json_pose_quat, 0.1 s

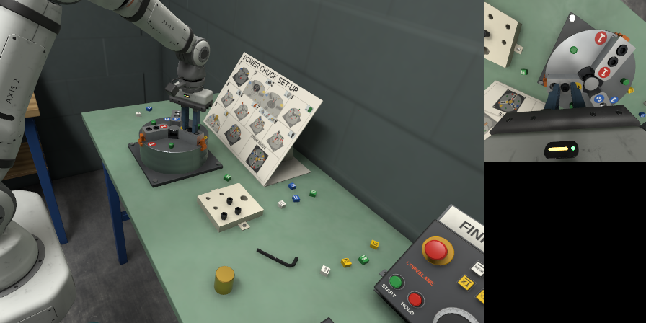R 576 157 995, 0 0 -100, -50 87 0, 21. Base. Camera 146 -556 1474, 55 60 -58, 79 -61 12
{"arm": {"position": [0.576, 0.157, 0.995], "rotation": [0.000, -0.256, 0.967, 0.000], "gripper": 0.021}, "base": [0.000, 0.000, 0.000]}

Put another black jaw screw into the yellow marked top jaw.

{"arm": {"position": [0.575, 0.156, 1.001], "rotation": [0.000, -0.339, 0.941, 0.000]}}
